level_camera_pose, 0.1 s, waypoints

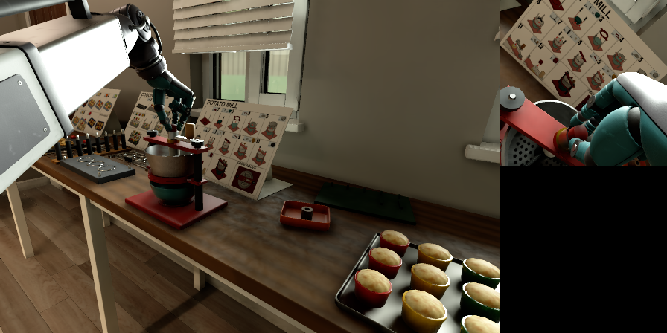R -190 109 655, -1 100 1, 58 0 82, 10, tips 14 34 121, 25 59 122, 6 59 122, -8 29 64, -17 30 57. Base. Camera 331, 1 30 95, 100 -4 0
R452527414499600501558500582010t500500500i500500500m500500500r500500500l500500500 B500500500

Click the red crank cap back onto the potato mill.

R452526414499600500558500581000t505527487i496485495m500487494r500500499l501500501
